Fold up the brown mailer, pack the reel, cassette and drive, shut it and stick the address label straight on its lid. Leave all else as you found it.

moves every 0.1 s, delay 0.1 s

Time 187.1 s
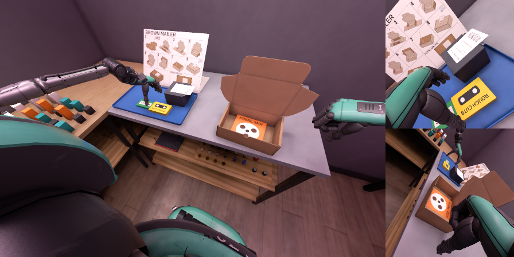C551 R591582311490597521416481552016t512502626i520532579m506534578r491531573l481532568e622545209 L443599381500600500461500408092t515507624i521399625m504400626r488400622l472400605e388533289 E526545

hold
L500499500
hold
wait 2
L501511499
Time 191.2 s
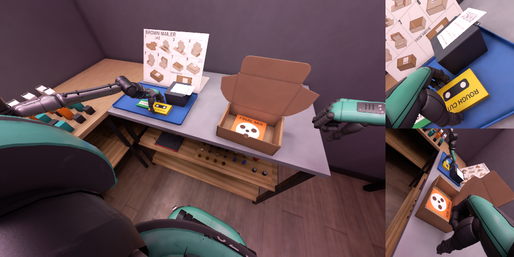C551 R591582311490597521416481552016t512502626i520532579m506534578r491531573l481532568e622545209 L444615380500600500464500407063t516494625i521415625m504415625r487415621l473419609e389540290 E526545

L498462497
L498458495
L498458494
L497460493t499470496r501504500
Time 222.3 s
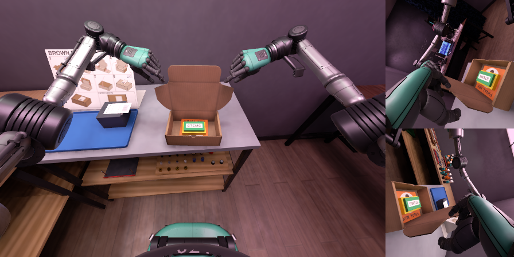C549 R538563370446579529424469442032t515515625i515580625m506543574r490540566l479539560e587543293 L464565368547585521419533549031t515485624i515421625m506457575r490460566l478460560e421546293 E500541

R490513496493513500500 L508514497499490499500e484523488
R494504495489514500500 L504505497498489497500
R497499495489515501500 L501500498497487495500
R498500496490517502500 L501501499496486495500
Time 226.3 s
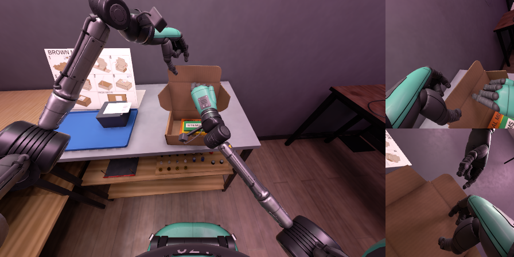C549 R504573362501542591463416540031t515515624i515579625m506543574r490540566l479539560e567600248 L490546363526595518447530420032t515486625i515421625m506457575r490460566l478460560e416557287 E500541

L506520503499500500500
L498515498
hold
hold
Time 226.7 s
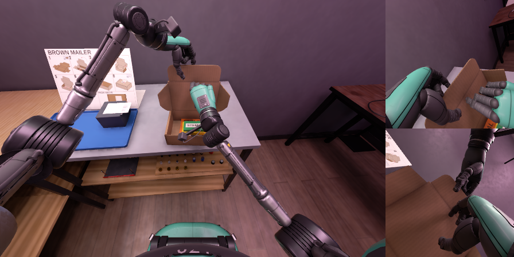C549 R504572362501542591463416539031t515515624i515579625m506543574r490540566l479539560e567600249 L494553367525596513446525420032t515486625i515421625m506457575r490460566l478460560e420557289 E500541

hold
hold
hold
R500500499 L500499488
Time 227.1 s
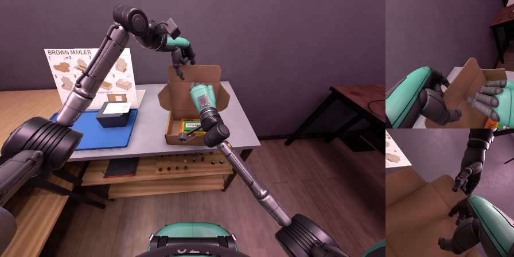C549 R504572362501542591463416539031t515515624i515579625m506543574r490540566l479539560e567600249 L494553367525596513446525420032t515486625i515421625m506457575r490460566l478460560e420557289 E500541

R500501499 L500499477
R500503498 L500502471500501500500
R500506499 L499506471
R500510501i501501500e501500498 L500512474
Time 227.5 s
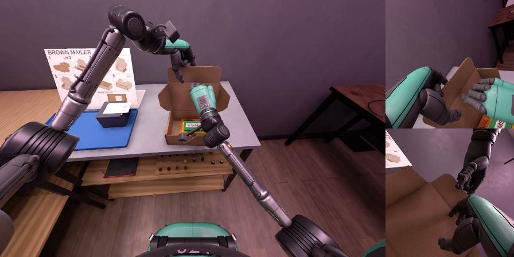C549 R504573361501542591463416539031t515515624i514578625m506543574r490540566l479539560e567601248 L494554358525596513446526420034t515486625i514417625m506456575r490460566l478460560e415561285 E500541

R501514503i501502500e503500499 L501519478i502507501
R502520503e502501496 L501526484i503509501
R503524499 L501529490i503510501
R507525487496498500500 L501525496i502509500
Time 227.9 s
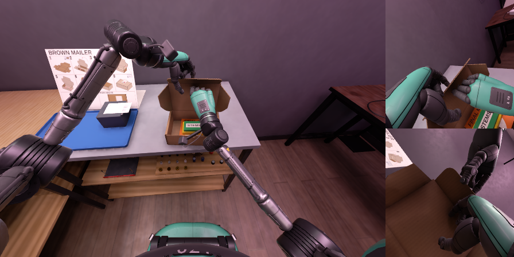C549 R504577361501541591463416539031t515515624i515579625m506543574r490540566l479539560e568601247 L494559351526596514446527420034t515486625i514417626m506456575r490460566l478460560e412565282 E500541

R512522474494496499500 L500520499
R522513466491495498500 L500517503i500504499
R529506464489494498500e559482484 L500518506
R536500467488494498500e567471490 L500518510i499502500
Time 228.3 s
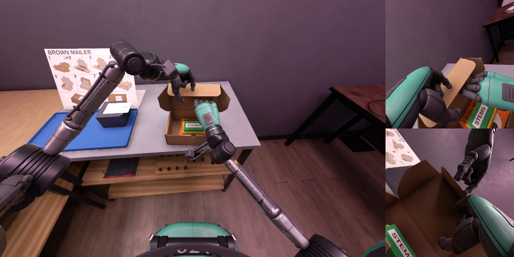C549 R509586352498548588460419543032t515515624i515580625m506543574r490540566l479539560e577601238 L494566349526596514445526421031t515486625i516423625m506457575r490460566l478460560e411569278 E500541

R537499472488495497500 L499517512i499501500
R525498483491497498500 L499513509i499500500
R510499494496499499500 Li499498500
Li499497500
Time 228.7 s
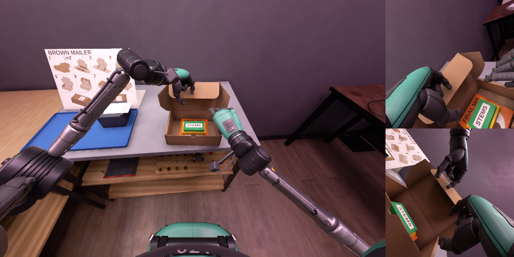C549 R522587340494561579454428552032t515515624i515580625m506543574r490540566l479539560e600589235 L494571353526596513445526420030t515486625i516425625m506457575r490460566l478460560e411570278 E500541

Li499496500
hold
Li499497501
hold
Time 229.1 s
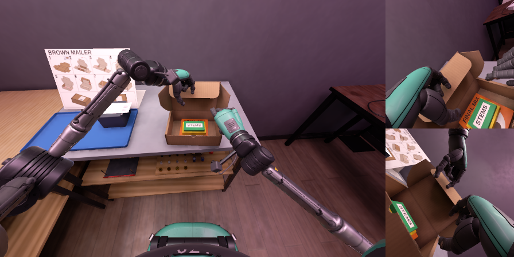C549 R523587340494561579454428552032t515515624i515580625m506543574r490540566l479539560e601589235 L494571353526596513445526420031t515486625i515422625m506457575r490460566l478460560e412570278 E500541

R500500501
hold
hold
hold
R502497497493499502500 L497485492499500500500
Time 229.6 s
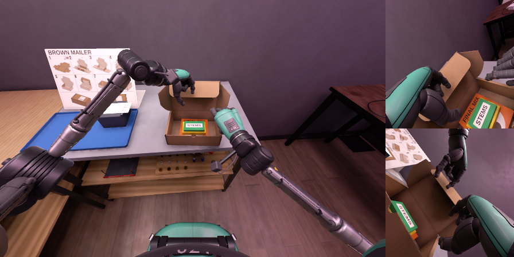C549 R523587340494561579454428552032t515515624i515580625m506543574r490540566l479539560e601589235 L494571353526596513445526420032t515486625i514421626m506457575r490460566l478460560e412570278 E500541

R504495493485498503500 L493469483499501498500i501499500
R505493492482498504500 L484465482499502492500
R506494492481497504500 L475475488498504486500i501500499
R506493494481497504500 L465489496498506483500
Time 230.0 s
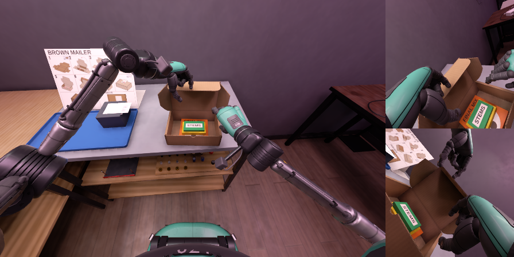C549 R524585337489575565456437564032t515515624i515580625m506543574r490540566l479539560e608580241 L490561347533594512446529421033t515486625i515420626m506457575r490460566l478460560e406569274 E500541

R507493496482496504500 L459499505498506483500i500501500
R509493498482496504500 L457505514498506482500
R512492500482496504500 L458506519498506482500
R513491502481496505500 L463508522498505482500i499500500
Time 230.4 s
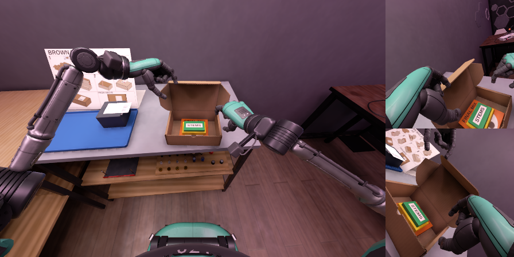C549 R527583335483587547455451575032t515515624i515580625m506543574r490540566l479539560e614572246 L477560348553585507448539424032t515486625i516421625m506457575r490460566l478460560e400572266 E500541

R515490504482495505500 L469511524499505483500
R518488507482495506500 L475517526499506483500
R521488510484495508500 L480523527498506483500
R524489514489494512500 L489527528498505483500
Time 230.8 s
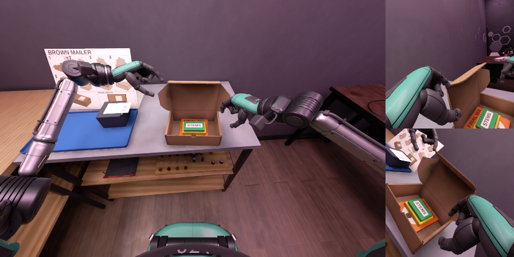C549 R533579336475594522453468582032t515515624i515580625m506543574r490540566l479539560e618562251 L464564357573569501453550428032t515486625i515421625m506457575r490460566l478460560e404576265 E500541

R526492517495493515500 L497526527499505484500
R525494518499494518500 L502516518499503489500
R522495519501494518500 L502506507
R518495519502494518500
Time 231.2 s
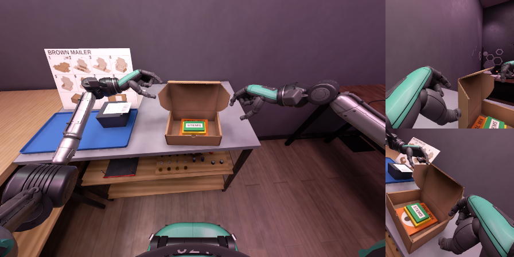C549 R542575342456589510451467581032t515515624i515580625m506543574r490540566l479539560e620559249 L462572367586551494460559430032t515486625i515421625m506457575r490460566l478460560e415577273 E500541

R514495518502493518500 L499500499
R509496519501493518500
R504496522500493518500
R500496526500493517500
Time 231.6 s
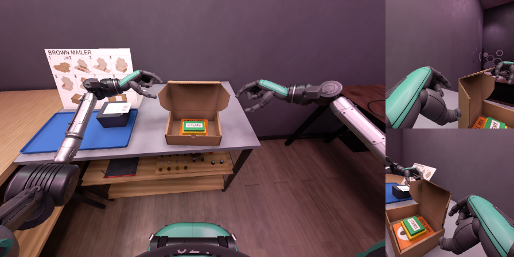C549 R548573351431573505455452575032t515515624i515580625m506543574r490540566l479539560e612570255 L462573367586551494461559429032t515486625i515421625m506457575r490460566l478460560e415577273 E500541

R495496529500494517500
R484498533500494516500
R476501534500495513500
R481501523500497507500
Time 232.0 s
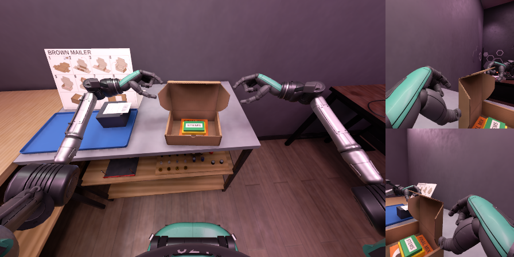C549 R543571364416554497460442571032t515515624i515580625m506543574r490540566l479539560e597575270 L462573367586551494461558429032t515486625i515421625m506457575r490460566l478460560e414577273 E500541

R492501509
hold
hold
hold
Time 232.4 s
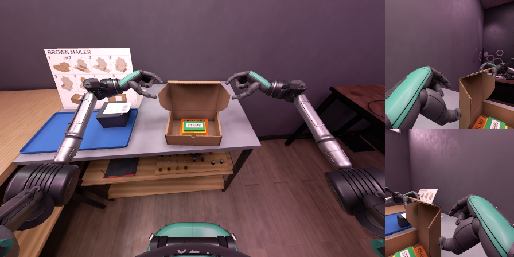C549 R539571368414551496461441571032t515515624i515580625m506543574r490540566l479539560e594575272 L462573367586551494461558429032t515486625i515421625m506457575r490460566l478460560e415577273 E500541

hold
R488498506498500502500 L512499504498500499500
R476497511496500503500e489497512 L526498507496500498500
R468498507496500502500 L534498505496500498500
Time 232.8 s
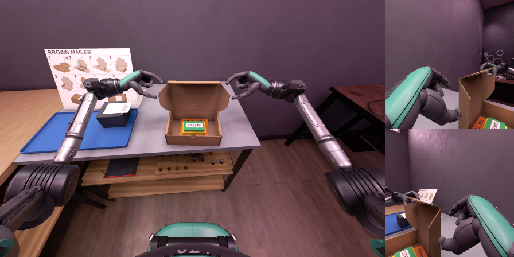C549 R536571369413549495462442572032t515515624i515580625m506543574r490540566l479539560e592575274 L465573368586550493461558428032t515486625i515421625m506457575r490460566l478460560e417577275 E500541

R469499498499500500500 L532498499499499499500
R477499484504500498500 L522499485504499502500
R486499475508500496500t501500500 L512499474508500504500e489515479
R493502470512500494500 L505502469512500506500
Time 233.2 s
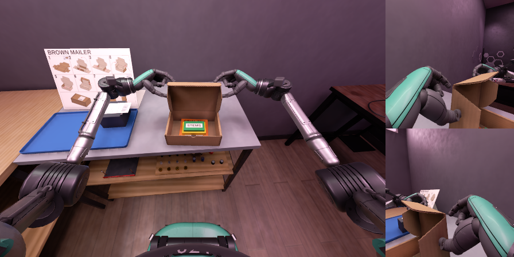C549 R526570368413550494462442572033t513513624i515580625m506543574r490540566l479539560e591576273 L475572367586550493461557428033t514487625i515421625m506457575r490460566l478460560e419580273 E500541

R495506469515499492500t503501500 L504506469515501507500t503498500
R496511471516499491500 L503511471516501508500
R496514473516498491500t504502501 L503515473516502508500t504498500
R496517476516498492500i500499500e508507479 L503518477516502509500
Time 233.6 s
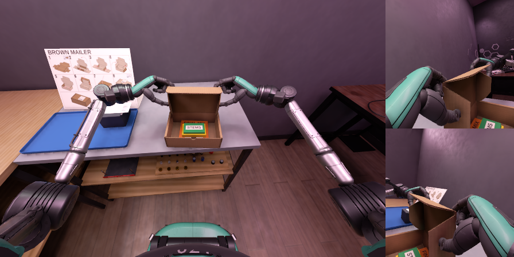C549 R525573356419559505455434560033t514513624i515580625m506543574r490540566l479539560e596581263 L477575356581559503454566440033t514486624i515420625m506457575r490460566l478460560e414586263 E500541

R496520479515497492500 L504521480516503509500i501501500
R496524484515496491500 L504524484516504508500t501499500
R497526489515496491500 L503526488516504508500
R500527493515496491500t500501500 L500528493516505508500i500501500
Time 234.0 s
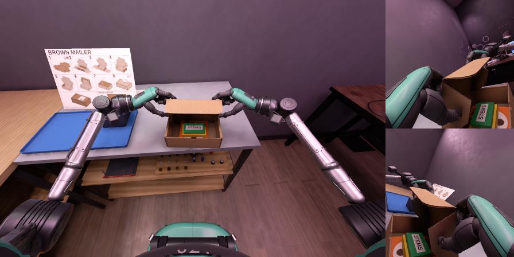C549 R524583348428567517443428540032t517514625i515580625m506543574r490540566l479539560e598585254 L478584347572567517443572460032t517486624i515420625m506457574r490460566l478460560e413591253 E500541

R503525496514496492500 L498526496514505508500
R503516498509497495500t499501499 L498517499509503505500t499499500
R501506500504498498500t498501499 L499507500
Ri499499500 Li500502500
